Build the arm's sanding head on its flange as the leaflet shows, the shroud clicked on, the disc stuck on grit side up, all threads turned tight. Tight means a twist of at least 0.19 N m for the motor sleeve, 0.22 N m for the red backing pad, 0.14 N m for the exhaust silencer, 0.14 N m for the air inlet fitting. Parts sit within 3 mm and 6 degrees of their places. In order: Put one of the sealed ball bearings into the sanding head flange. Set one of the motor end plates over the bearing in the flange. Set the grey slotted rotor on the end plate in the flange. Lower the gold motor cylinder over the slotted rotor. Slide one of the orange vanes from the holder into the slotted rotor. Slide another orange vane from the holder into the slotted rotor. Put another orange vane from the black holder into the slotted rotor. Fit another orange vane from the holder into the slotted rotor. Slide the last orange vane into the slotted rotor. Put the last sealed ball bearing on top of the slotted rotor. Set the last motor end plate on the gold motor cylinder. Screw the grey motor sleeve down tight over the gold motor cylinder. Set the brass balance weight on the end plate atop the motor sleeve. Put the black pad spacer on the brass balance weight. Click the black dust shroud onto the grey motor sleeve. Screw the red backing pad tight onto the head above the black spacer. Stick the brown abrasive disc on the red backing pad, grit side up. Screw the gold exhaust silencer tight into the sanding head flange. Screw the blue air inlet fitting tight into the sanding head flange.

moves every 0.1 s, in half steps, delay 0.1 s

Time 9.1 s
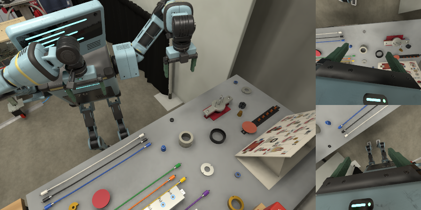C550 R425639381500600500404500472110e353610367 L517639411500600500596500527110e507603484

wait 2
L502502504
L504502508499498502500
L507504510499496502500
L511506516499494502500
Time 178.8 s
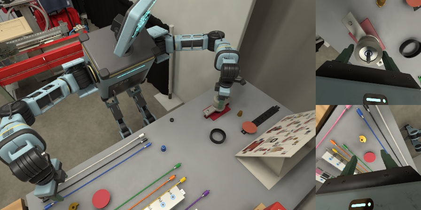C550 R405679303500600500486500599070e356642361 L577700420500600500475500403081e579654498

hold
L500500500500500500494
L500500500500502500494
hold
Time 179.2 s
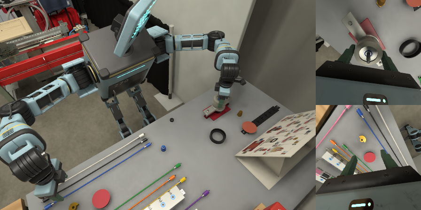C550 R405679303500600500486500599070e356642361 L577700420500600500475500403071e579654498

L500500500500500500494
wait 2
L500500500500522500500
L500500500500558500500
L498500501500586500500
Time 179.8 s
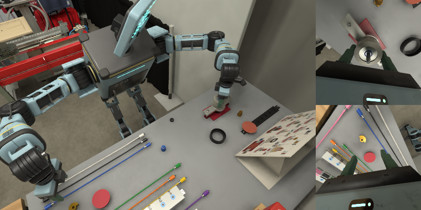C550 R405679303500600500486500599070e356642361 L577700420500600500465500406071e579654498

L498500501500596500500e500496500
L500500500500598500500
L500500500500598500500
L498500501500572500500
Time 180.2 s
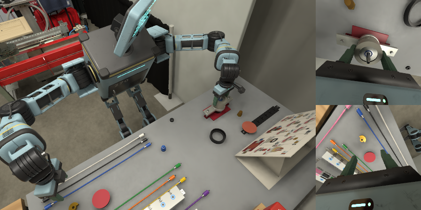C550 R405679303500600500486500599070e356642361 L577700420500600501413500450071e579654497

L500500500498538501500
L500500500500512500500
L500500500500504500500
hold
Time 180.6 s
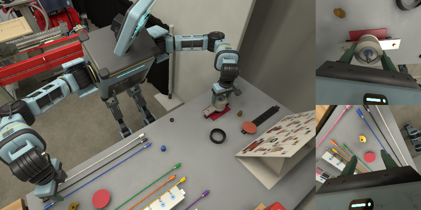C550 R405679303500600500486500599070e356642361 L577700421500600500404500473070e579655497

L500500500500502500504
L500500500500502500511
hold
hold
L500500500500500500500
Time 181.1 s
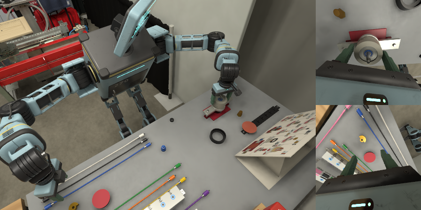C550 R405679303500600500486500599070e356642361 L577700421500600500404500473081e579655497

L500500500500478500500
L500500500500442500500e500494500
L500500500500418500500
L500500500500410500500
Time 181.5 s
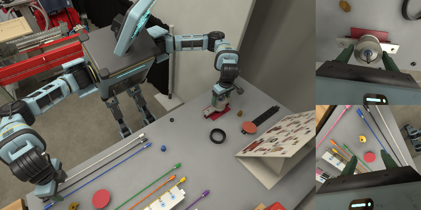C550 R405679303500600500486500599070e356642361 L577701421500600500415500447081e579655497

L500500500500410500500
L500500500500410500500e500494500
L500500500500428500500
L500500500500466500500
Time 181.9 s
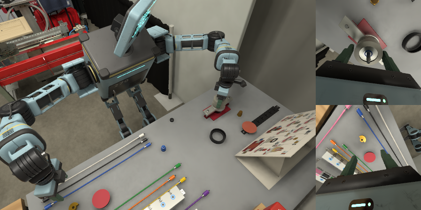C550 R405679303500600500486500599070e356642361 L577700421500600500467500405081e579655498

hold
hold
L500500500500502500494
hold
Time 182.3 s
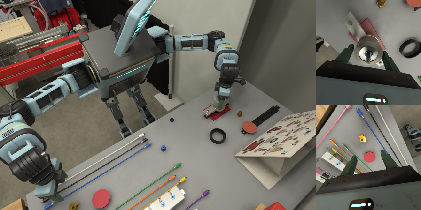C550 R405679303500600500486500599070e356642361 L577701421500600500475500403081e579654498

L500500500500500500494
hold
L500500500500500500494
hold
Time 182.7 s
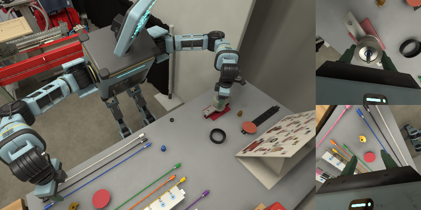C550 R405679303500600500486500599070e356642361 L577701420500600500475500403071e579654498

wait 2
L500500500500520500500
L500500500500558500500
L498500501500588500500e501496502
L500500500500596500500
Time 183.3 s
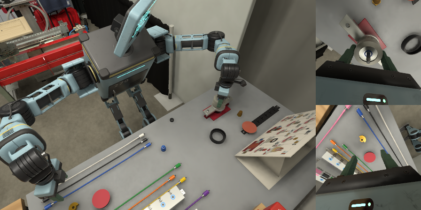C550 R405679303500600500486500599070e356642361 L577701421500600500458500409071e579655498

L500500500500598500500
L500500500500596500500
L500500500500576500500
L500500500500540500500
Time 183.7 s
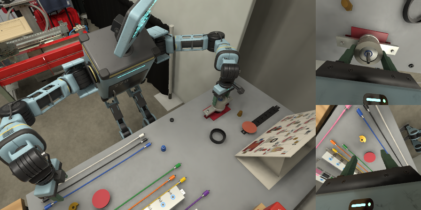C550 R405679303500600500486500599070e357643361 L577701420500600500414500449071e579655497

hold
hold
L500500500500502500511
hold
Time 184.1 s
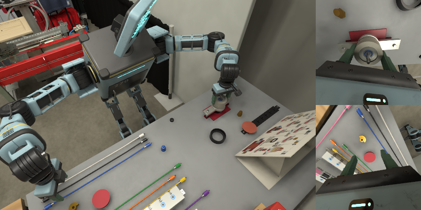C550 R405679303500600500486500599070e357643361 L577701420500600500404500473070e579656497

hold
hold
L500500500500494500500
L500500500500462500500e500494500
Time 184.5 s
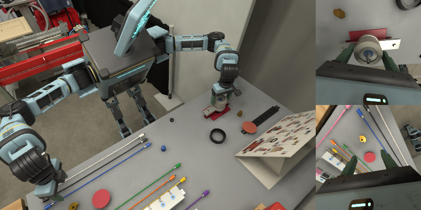C550 R405679303500600500486500599070e357643361 L577701420500600500404500473082e579656497

L500500500500426500500
L500498500500412500500
L500500500500410500500e500498500
L500500500500408500500
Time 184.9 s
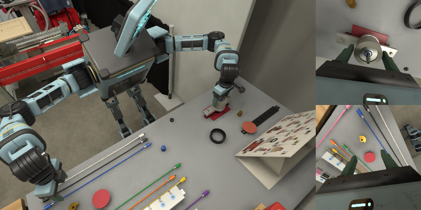C550 R405679303500600500486500599070e357643361 L577701420500600500426500433082e579655497

L500500500500414500500
L500502500500448500500
L500500500
Le500492500
